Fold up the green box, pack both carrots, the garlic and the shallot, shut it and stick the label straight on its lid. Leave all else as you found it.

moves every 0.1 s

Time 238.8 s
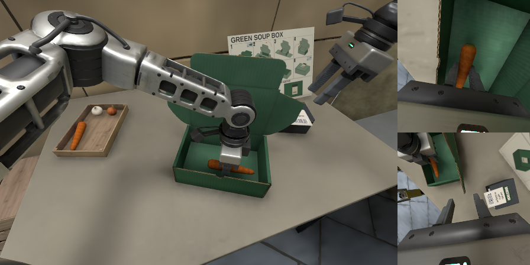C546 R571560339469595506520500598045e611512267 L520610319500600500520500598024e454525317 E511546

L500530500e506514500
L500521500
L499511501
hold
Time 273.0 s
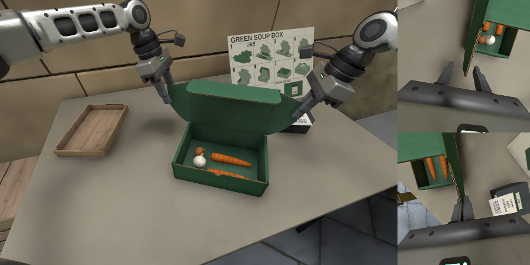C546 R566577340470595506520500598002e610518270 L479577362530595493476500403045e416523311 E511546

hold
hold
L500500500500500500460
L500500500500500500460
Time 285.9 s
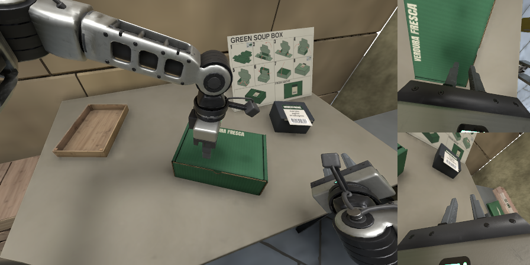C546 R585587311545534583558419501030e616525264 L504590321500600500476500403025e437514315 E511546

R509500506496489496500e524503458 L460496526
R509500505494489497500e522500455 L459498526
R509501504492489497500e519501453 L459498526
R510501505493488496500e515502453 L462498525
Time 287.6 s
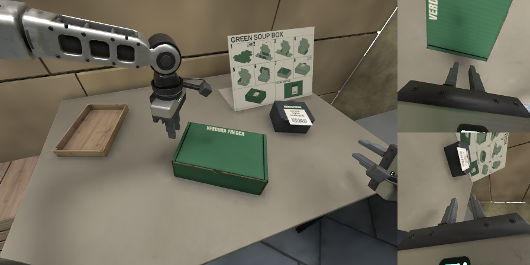C546 R607589322508537592503407537030e629532214 L483588335500600500476500403025e418514310 E511546

R487506516503500499500
R474511530505500499500e500503555 Le500499500
R466514538506500500500e494515560
R466515538506500500500
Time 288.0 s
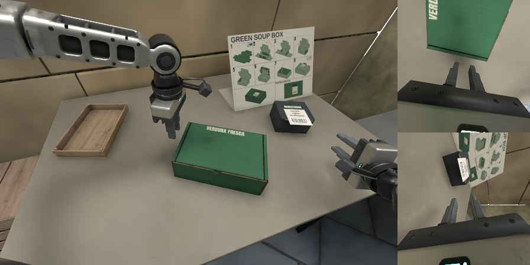C546 R598593333508532595502405532030e629535233 L483588335500600500476500403025e418514310 E511546

R472512540506500500500
R479510543504500500500
R489508542
R497505538e485503530
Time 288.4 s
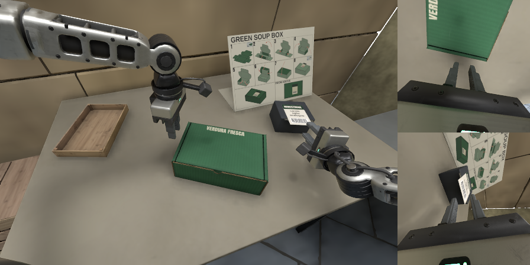C546 R588598351508526596502403525030e622541254 L483588335500600500476500403025e418514310 E511546

R502504530e488502522
R503502523e490501517
R502501513e495501508
Re498501503
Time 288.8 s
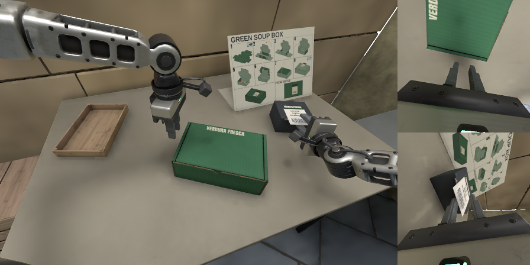C546 R589599362508526596502403526030e617541261 L483588335500600500476500403025e418514310 E511546

hold
R500500499500500500470
hold
hold
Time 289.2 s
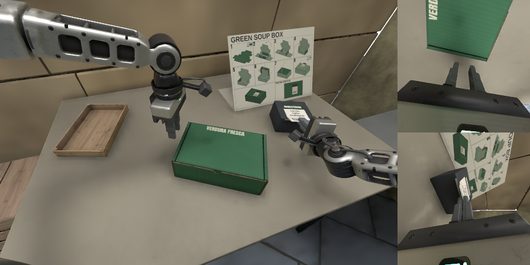C546 R589599361508526596502403526000e617541261 L483588335500600500476500403025e418514310 E511546

hold
hold
hold
R500480491
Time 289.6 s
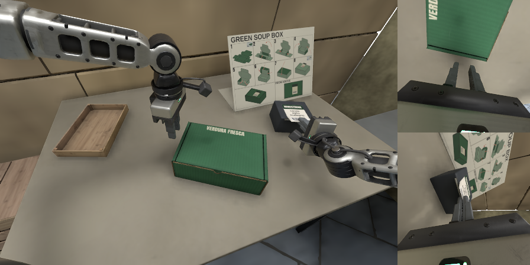C546 R589599361508526596502403526000e617541261 L483588335500600500476500403025e418514310 E511546

R499461480
R497459467
R494468460e516483467
R485477460498502500500e510487477
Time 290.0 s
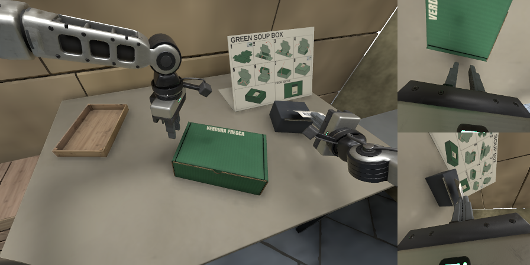C546 R588583349508526596502403526000e624533249 L483588335500600500476500403025e418514310 E511546

R473482465497503500500e503491493
R461490473496504501500e494495516
R452496480495504501500
R448498484495504501500
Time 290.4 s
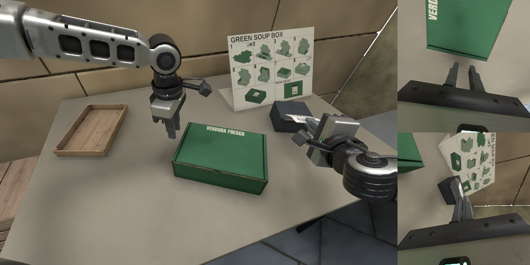C546 R572578336513532594505405531000e623531253 L483588335500600500476500403025e418514310 E511546

R448498484495505501500
R448498483496505500500e464506552
R448498483496504500500e457508550
R449498483495504501500e453510545
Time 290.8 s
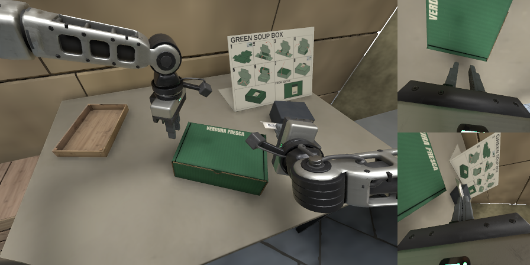C546 R550577329519538591508408537000e608534274 L483588335500600500476500403025e418514310 E511546

R453498484495504501500e452511538
R471499491
R490500497
R500500500
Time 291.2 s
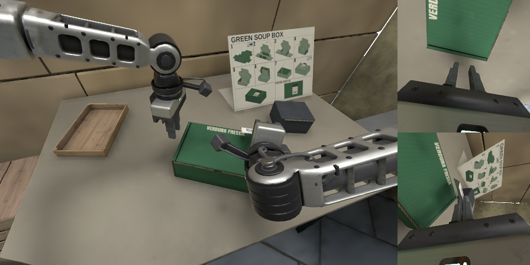C546 R536577324522542588510409541000e594537285 L483588335500600500476500403025e418514310 E511546

hold
hold
hold
R486504502
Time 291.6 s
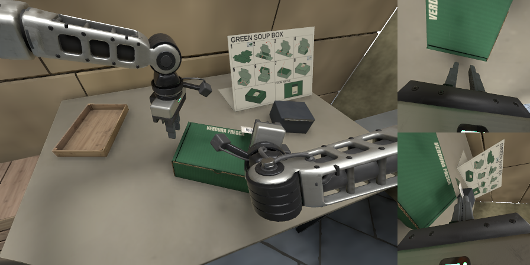C546 R536577324521542588510409541000e594537285 L483588335500600500476500403025e418514310 E511546

R471509503
R464511503
R467511502 L502500500
R480513498500501500500 L516499502
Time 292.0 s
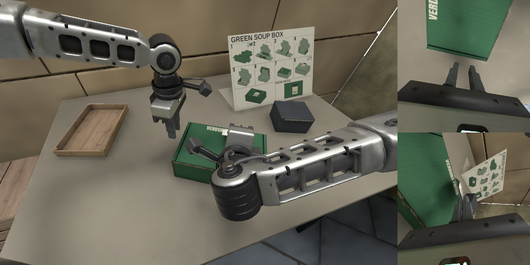C546 R523581326522542588510409541000e581542291 L483588335500600500476500403025e418514310 E511546

R492515495e488508503 L530498504
R499516493 L536497505
R499516492 L537496505
R498516493 L536496504
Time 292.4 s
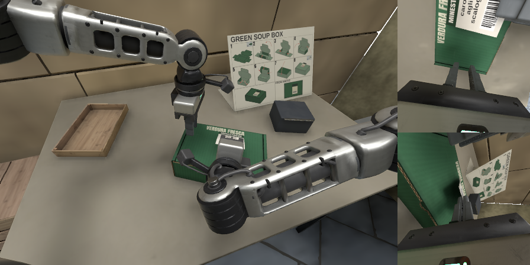C546 R521587323522542588510409541000e576547291 L497587337499600500476500403025e431514314 E511546

R498516494 L537498503
R499517494 L536501501501500500500e534499503
R499516495 L536504498
R499510497 L535507495
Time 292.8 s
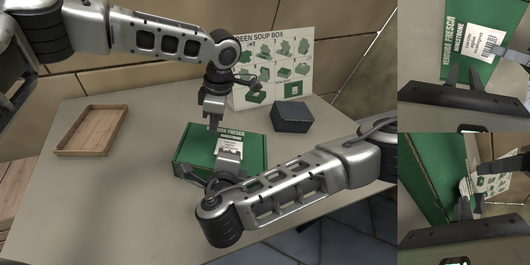C546 R520595321522542588510409541000e575551291 L513587337499600500476500403025e446515316 E511546

L532512493
L523518494
L513524497
L505524499
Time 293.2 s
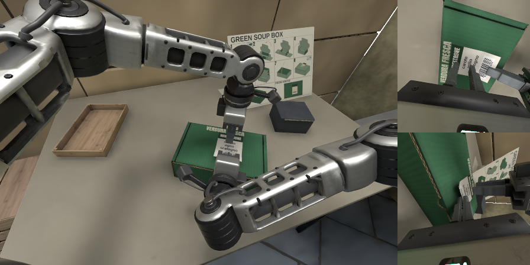C546 R520596320522542588510409541000e574552291 L523594335499600500476500403025e457521316 E511546

L501519500
L500510500
Le501501500
hold
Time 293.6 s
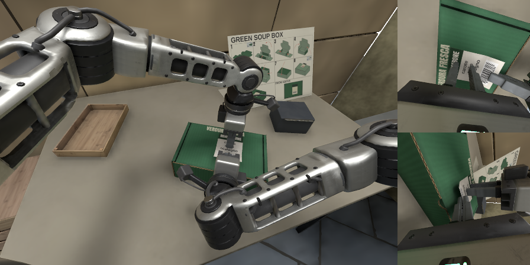C546 R520596320522543588510410542000e575552291 L524598335500600500476500403025e457523316 E511546

hold
R500496500501499500512
R500494500
hold
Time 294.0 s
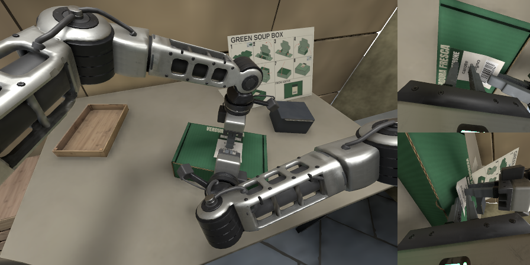C546 R520595321522542588510409541012e575551291 L524599335500600500476500403025e458523316 E511546

R500498496500499500500
R503495487500492500500
R509492481499486500518
R523491484496485500500e541472490
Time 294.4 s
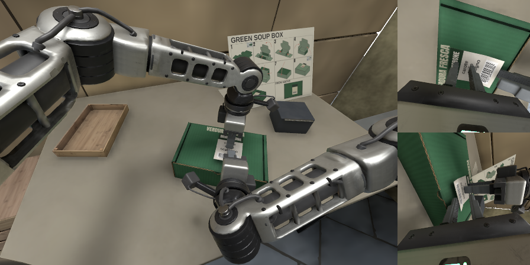C546 R522593316512543590506410542030e580548290 L524599335500600500476500403025e458523317 E511546

R534492491493489499500
R532493495491495495500
R525495497490501491520 L499503501
R521496499490504490500 L499496500
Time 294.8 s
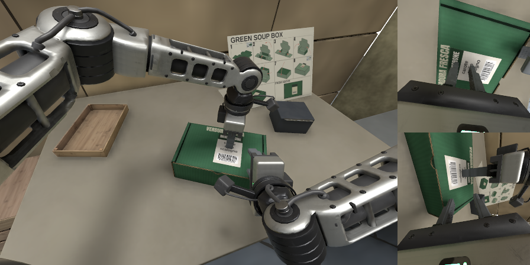C546 R534589313507553585495415553050e596537284 L524599335500600500476500403025e457523317 E511546

R521497500491503491500 L499490498
R517497500492498497500 L498488492
R513499500493492504500 L496492486
R511499502493490508500 L496496483e493490499
